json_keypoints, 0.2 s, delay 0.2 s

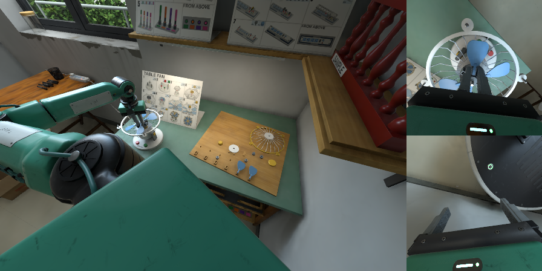R -82 -305 435, 0 1 -100, 64 77 1, 110. L 250 685 945, 1 0 -100, -84 55 -1, 14. Base. Head 46 49. Camera 104 58 1473, 46 47 -75, 72 -70 0
{"right": {"points": [-81.7, -306.3, 555.1, -122.9, -355.0, 434.4, -40.2, -254.7, 435.8]}, "left": {"points": [248.8, 684.8, 1065.3, 235.9, 694.5, 945.2, 264.1, 676.0, 945.4]}, "base": [0.0, 0.0, 0.000], "head": [0.800, 0.848]}

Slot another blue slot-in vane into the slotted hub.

{"right": {"points": [-81.6, -306.3, 555.1, -122.9, -355.0, 434.5, -40.2, -254.7, 435.7]}, "left": {"points": [249.9, 684.1, 1077.5, 238.0, 693.3, 957.4, 264.0, 676.2, 957.6]}, "base": [0.1, -0.1, 0.000], "head": [0.799, 0.849]}
